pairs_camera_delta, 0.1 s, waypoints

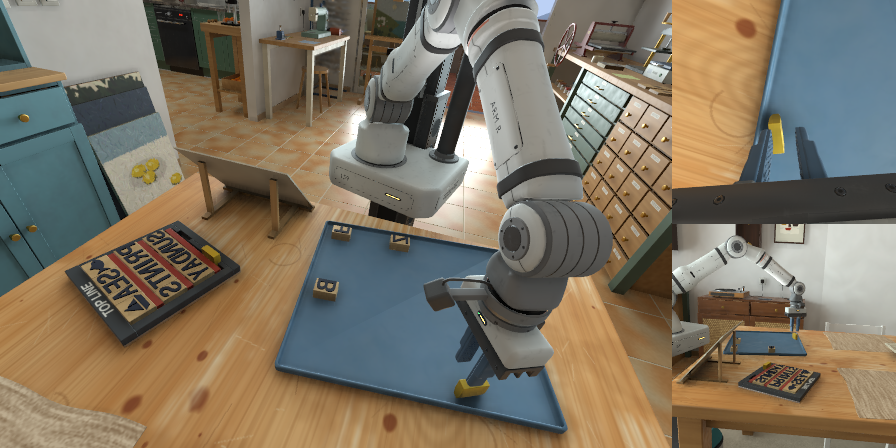R 183 192 430, -8 80 60, -14 -60 79, 23. Base. Camera 460, 8 -80 -59

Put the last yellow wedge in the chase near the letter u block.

position x=+12 y=+6 z=-5 rotation rx=-0.2 ry=-1.1 rz=-1.3 | base forward=+0 left=+0 turn_left=+0.0
